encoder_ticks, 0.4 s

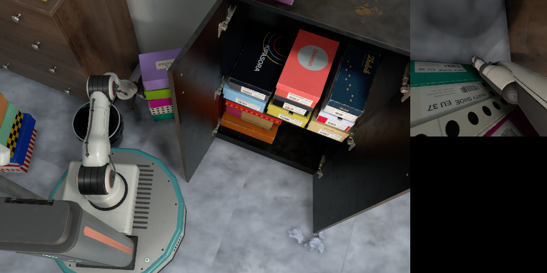R joints -3 74 82 70 -30 -133, 747 -113 82, 28 -85 -45, 58 53 -62, 0, tips 92 136 113, 33 114 149, 6 120 157, -19 111 150, -45 97 130. Torso joints 6. Base. Camera -279 -420 1871, 38 2 -92, 5 -100 0
2011,2885,2985,2840,1703,530,0,92,136,113,33,114,149,6,120,157,-19,111,150,-45,97,130,6,0,0,2048

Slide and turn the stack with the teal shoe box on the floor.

2013,2857,3063,2698,1690,635,0,92,136,112,33,114,149,6,120,157,-19,111,150,-45,98,130,6,0,0,2048
